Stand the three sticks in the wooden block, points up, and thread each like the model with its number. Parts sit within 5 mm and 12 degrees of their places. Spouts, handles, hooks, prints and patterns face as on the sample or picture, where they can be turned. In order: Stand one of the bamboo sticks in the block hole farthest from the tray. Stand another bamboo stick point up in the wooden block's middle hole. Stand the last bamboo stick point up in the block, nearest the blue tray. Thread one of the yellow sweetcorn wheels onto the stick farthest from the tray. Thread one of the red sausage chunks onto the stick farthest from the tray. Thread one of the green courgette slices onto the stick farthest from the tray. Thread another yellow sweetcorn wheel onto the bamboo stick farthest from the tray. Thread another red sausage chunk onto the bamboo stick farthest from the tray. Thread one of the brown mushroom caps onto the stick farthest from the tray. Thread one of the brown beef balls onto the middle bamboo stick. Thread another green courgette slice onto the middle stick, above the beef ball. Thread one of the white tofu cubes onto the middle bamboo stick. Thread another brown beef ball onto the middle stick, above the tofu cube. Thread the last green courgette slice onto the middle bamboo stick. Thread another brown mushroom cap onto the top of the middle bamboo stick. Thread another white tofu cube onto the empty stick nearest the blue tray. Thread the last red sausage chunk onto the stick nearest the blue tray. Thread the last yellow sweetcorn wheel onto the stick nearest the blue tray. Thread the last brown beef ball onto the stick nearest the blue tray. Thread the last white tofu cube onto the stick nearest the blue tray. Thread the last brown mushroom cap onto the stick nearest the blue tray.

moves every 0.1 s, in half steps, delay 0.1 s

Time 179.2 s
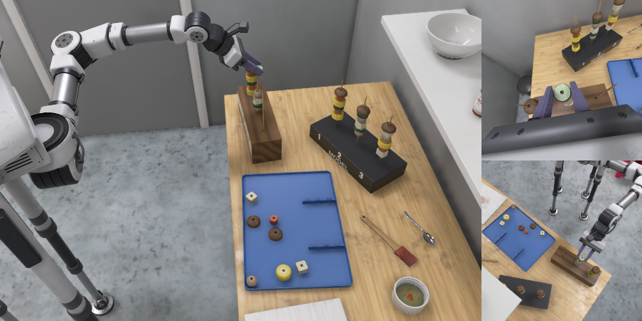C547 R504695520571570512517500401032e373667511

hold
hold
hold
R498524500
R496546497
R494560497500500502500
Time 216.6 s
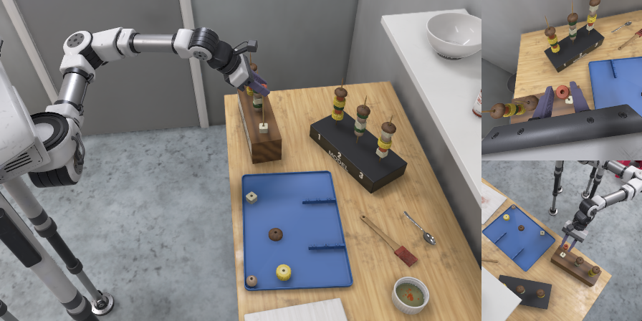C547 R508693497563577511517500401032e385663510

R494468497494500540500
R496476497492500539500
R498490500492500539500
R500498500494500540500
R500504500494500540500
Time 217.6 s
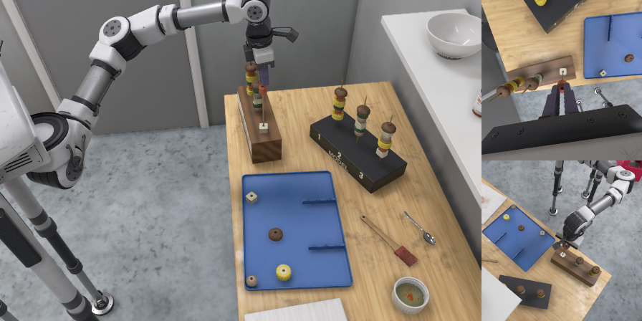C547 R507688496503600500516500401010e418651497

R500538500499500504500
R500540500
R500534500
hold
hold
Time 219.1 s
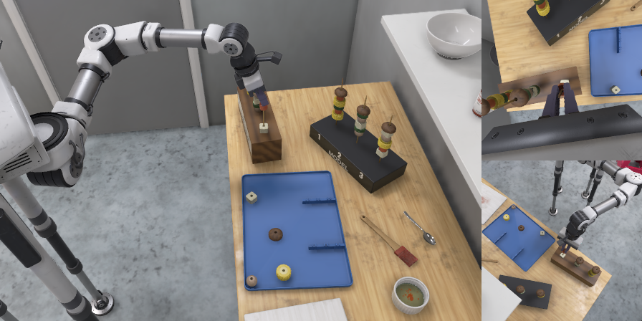C547 R507707497539592507517501401010e394664509

R500546500505500464500
R500548500505500464500
R502548500504500466500
R502544500503500474500
R504538499502500480500
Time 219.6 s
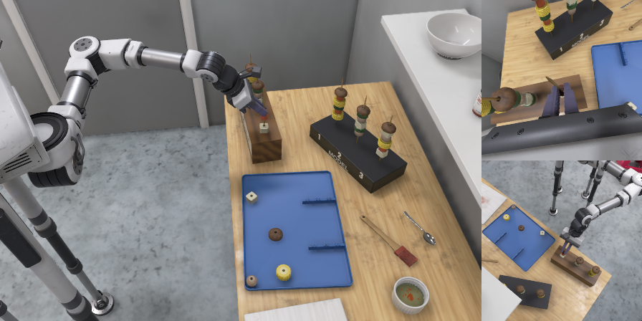C547 R507717497564576511517500401010e381676513

R502534498502500488500
R502528498502502492500
R502520498
hold
hold
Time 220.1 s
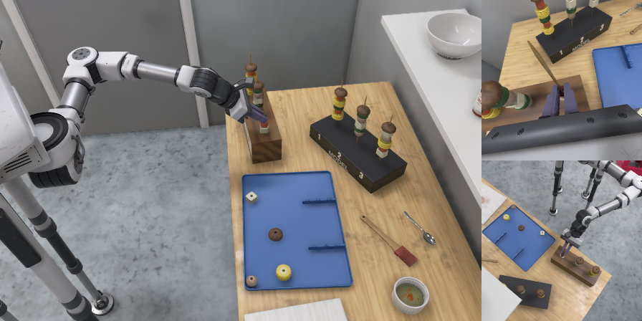C547 R507722497571570512516500401010e379681513

hold
R498500500
R490490498
R471478490500498500500
R456468477500498500538
R466482445500496500500
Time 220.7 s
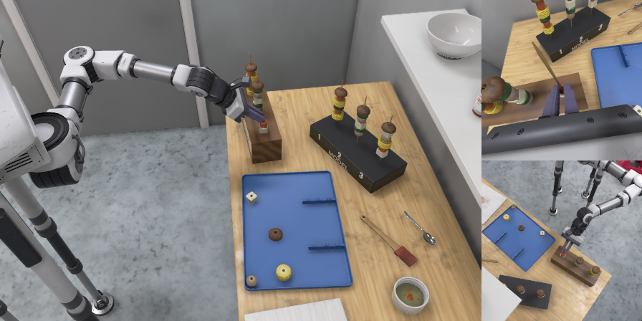C547 R502718495570570513517500402010e374679513

R489504410500492500500
R507522389500490502500e569502501
R515526389500488500500e590502497
R517526391500488500500
R517526389500490500500
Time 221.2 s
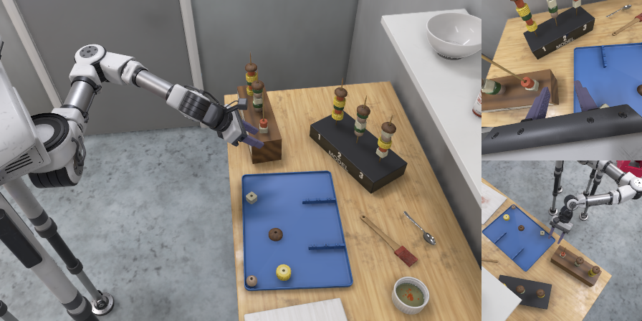C547 R503722469569570519526500403048e390679512

R517528389500490500500
R519528390500490500500
R517528389500488500500e626510457
R517526389500488500500
R517526389500490500500
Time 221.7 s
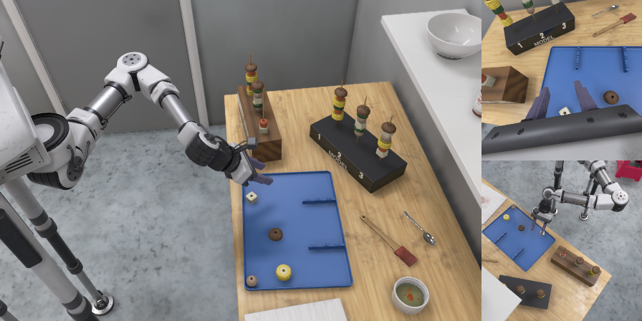C547 R507729441567570525535500406048e421682503

R519526392500490500500
R519526392500490500500
R517528389500488500500
R517528389500488502500
R517528391500490500500e588484393
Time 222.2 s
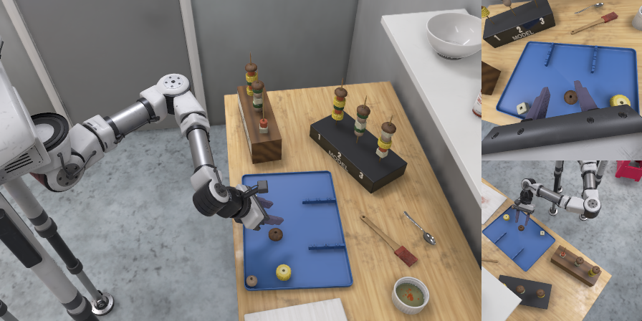C547 R512736412564570531544500410048e449689480

R517526391500490500500e577460386
R516524395500490498500e567464383
R515522409498492500500e548494401
R511516431498494500500
R505510462
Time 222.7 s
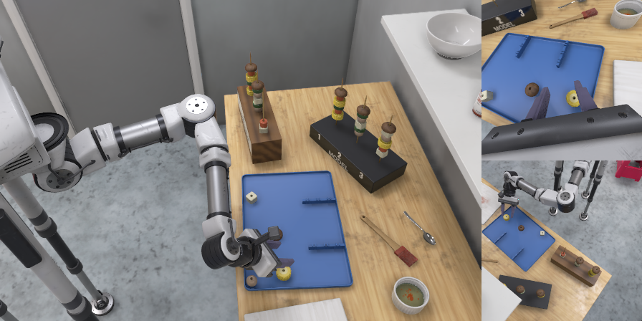C547 R516742388561570536551499414048e464685454

hold
R500500500500500500500
hold
R500504500
R502518500
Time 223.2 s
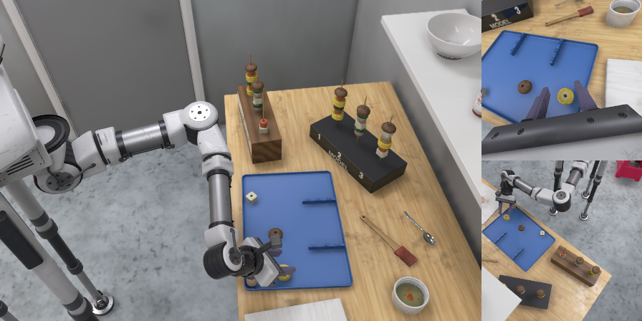C547 R516743386561570536552499414048e465685452

R502534500
R500542500
R498542500
R500534500
R500528500
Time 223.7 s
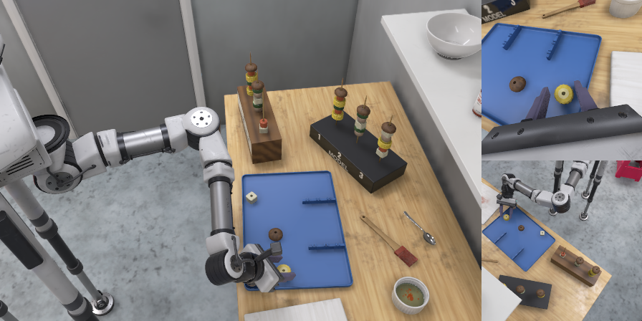C547 R516752387561570536552499414048e465690452

hold
hold
R500500500
R500500500500500500495
hold
R500500500500500500495
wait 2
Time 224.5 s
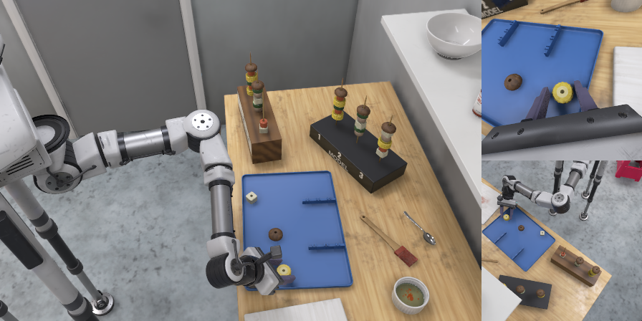C547 R516754386561570536552499414043e465691451

R500500500500500500495
hold
R500500500500500500495
hold
R500500500500500500495
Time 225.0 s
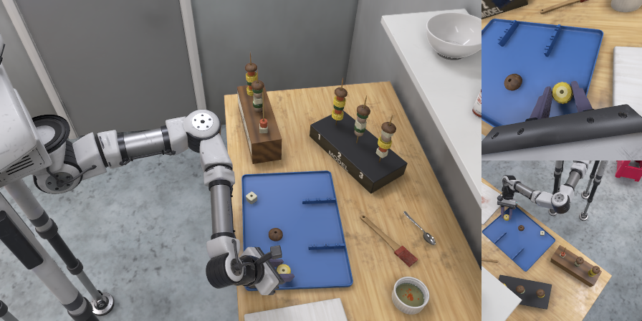C547 R516754386561570536552499414037e465691451

R500500500500500500504
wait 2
R499472504500500500506
R498446512500502500500
R493430535500504500500
R488434561500506500500
R486436581500508500500
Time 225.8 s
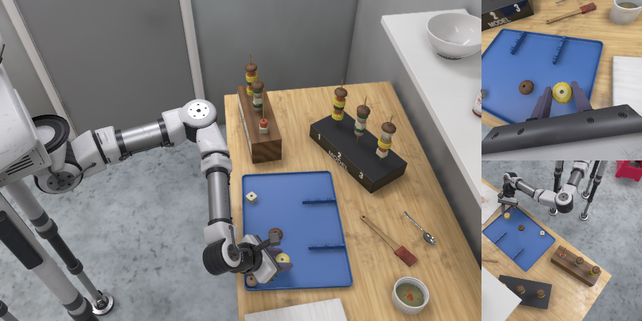C547 R515741393562570534549499413037e462684460

R485440591500510500500
R484444595500510500500
R484446595500510500500
R482446592502510500500
R482446592502508500500
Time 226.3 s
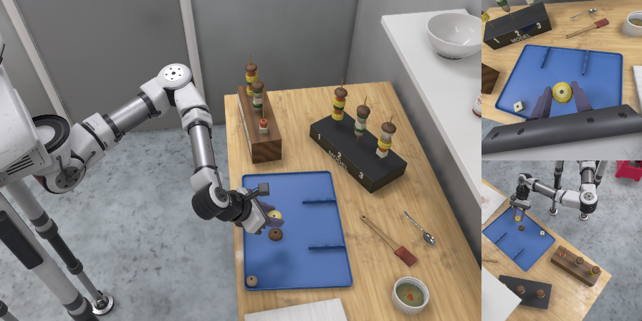C547 R511727417565570529541499409037e444673484

R484444593500508500500
R484444593500510500500
R484444593500510500500e389472566
R482446592500510500500
R484444593500510500500
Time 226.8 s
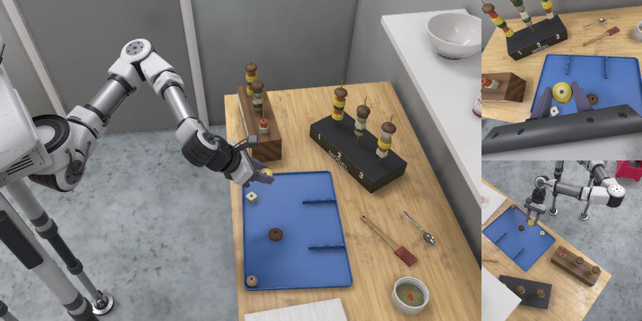C547 R506712440567570523533499406037e418667502

R484446593500510500500
R484444595500510500500
R484444595500510500500
R484444593500510500500
R485446591500510500500
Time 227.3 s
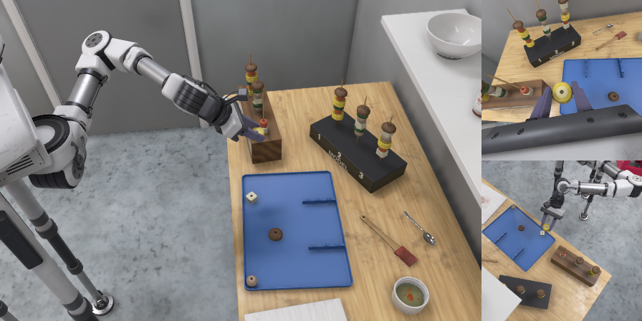C547 R502698464569570517524500403037e391667510

R485446591500510500500
R485446589500510500500
R486454575500508500500
R489466559500506500500
R494482531
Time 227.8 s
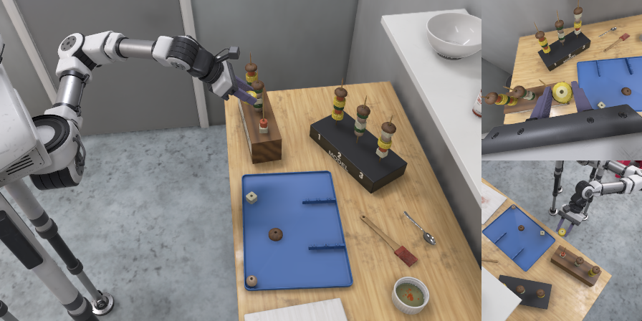C547 R498686484570570512517500401037e376669511

R500494512
hold
hold
hold
hold
R515500517502500500504
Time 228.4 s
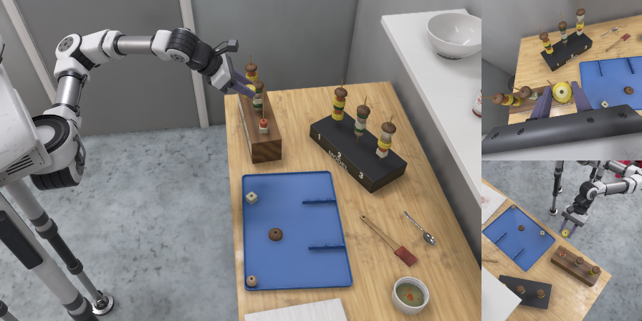C547 R498685486570570512517500401037e376669511

R534502535
R546504548
R545508549
R532516537
R517524519
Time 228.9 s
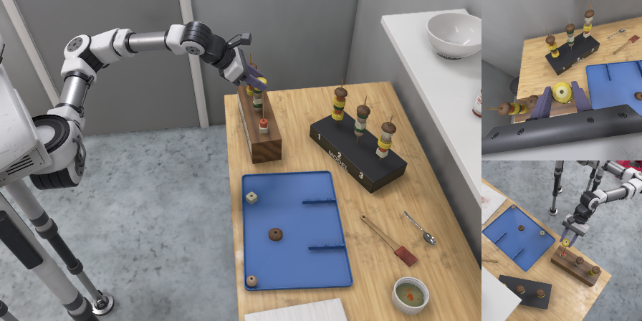C547 R507687496570571512516500401037e382671512

R505526507
R502524502
R500514500
hold
hold
